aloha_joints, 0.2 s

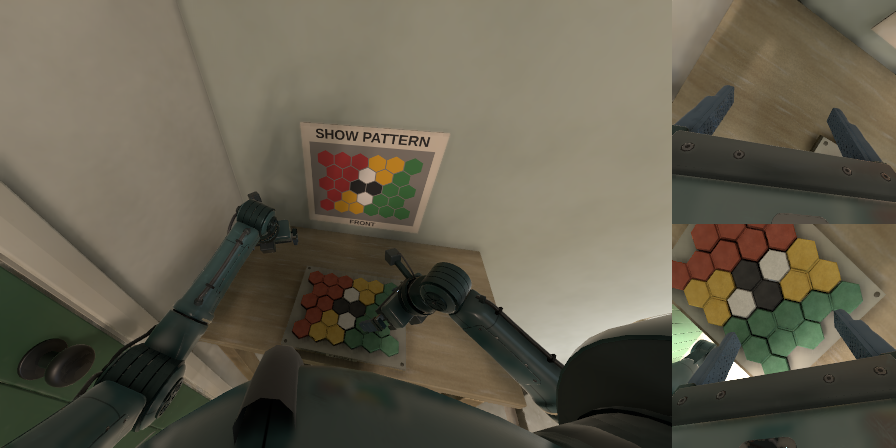R joints -5 32 -20 130 29 -85 4, 357 -174 83, 36 24 -90, 54 -84 -1, 110. L joints 38 2 -35 75 8 -82 32, 596 65 93, 47 -1 -88, -3 -100 0, 110. Torso joints 475. Base. Head -11 44. Camera 110 -16 607, 71 -14 -69, -20 -98 0
[0.659, 0.036, -0.615, 1.316, 0.141, -1.431, 0.555, 1.00, -0.086, 0.561, -0.344, 2.274, 0.505, -1.479, 0.065, 1.00, 0.475, 0.000, 0.000, 0.000, -0.198, 0.761]

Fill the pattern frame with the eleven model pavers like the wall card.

[0.659, 0.036, -0.615, 1.316, 0.141, -1.432, 0.555, 1.00, -0.170, 0.568, -0.254, 2.309, 0.449, -1.464, 0.175, 1.00, 0.474, 0.000, 0.000, 0.000, -0.198, 0.761]
